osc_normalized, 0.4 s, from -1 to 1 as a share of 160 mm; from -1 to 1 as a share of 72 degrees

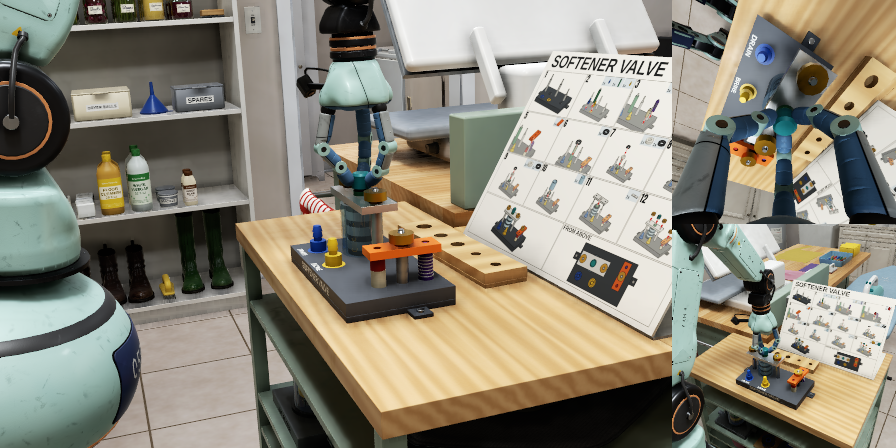R 381 93 130, 1 -1 -100, 99 12 1, 19, tips 0 -16 145, 16 8 146, -15 9 145. Base. Camera 174 -890 340, 16 95 -26, 98 -19 -5

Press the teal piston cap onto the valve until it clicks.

[0.000, 0.000, -0.047, 0.000, 0.000, 0.000, 0.61, 0.000, 0.000, 0.000, -0.007, -0.007, -0.007, 0.001, -0.001, -0.007, 0.000, 0.000, 0.000]
